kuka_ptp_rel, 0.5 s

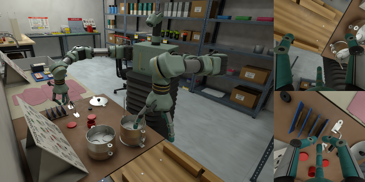R joints 90 48 -98 81 -128 106 15, 551 -378 944, -3 -14 -99, -97 26 0, 17, tips 0 -17 146, 14 8 147, -14 8 147. L joints 110 43 -104 73 -115 116 -61, 574 336 1110, 0 0 -100, 62 -79 0, 142, tips 0 81 147, 70 -41 147, -71 -41 147. Torso joints 403. Base. Camera 1037 555 1499, -74 -51 -43, -58 81 4

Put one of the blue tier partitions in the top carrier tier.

R: PTP_REL {A1 -4.84, A2 -0.56, A3 0.81, A4 -1.31, A5 -0.51, A6 -4.34, A7 2.53}
L: GRIP(141.9)
